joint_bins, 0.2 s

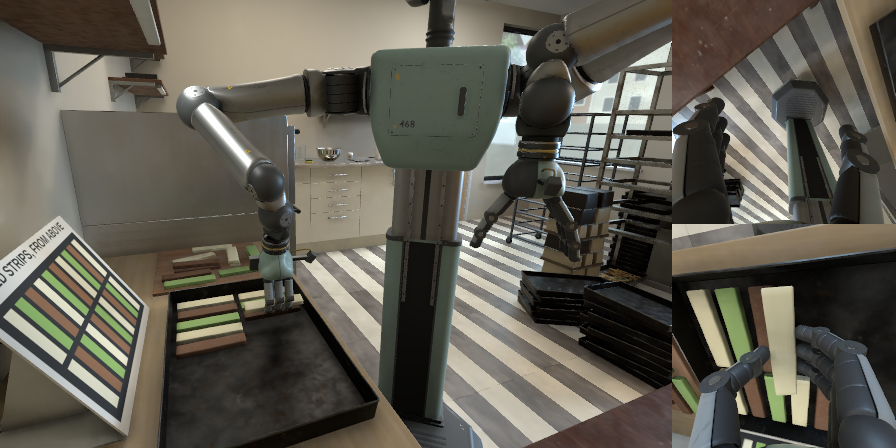R joints 79 59 -118 121 -72 -19 112, 307 -330 59, -16 -12 -98, 76 61 -21, 28, tips 0 -25 144, 23 21 147, 0 21 146, -23 21 146. L joints 126 38 -124 140 -62 10 -84, 361 174 276, 0 0 -100, 0 -100 0, 126, tips 0 76 145, 23 -74 147, 0 -74 147, -23 -74 147. Torso joints 837. Base. Camera 1014 14 472, -93 -25 -27, -27 96 2

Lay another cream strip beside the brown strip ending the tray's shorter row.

123 119 129 119 132 128 128 27 128 128 128 128 127 128 128 127 128 128 128 128 128 128 128 128 128 128 128 255 128 128 128 128 128 128 128 128 128 128 128 128 128 128 128 128
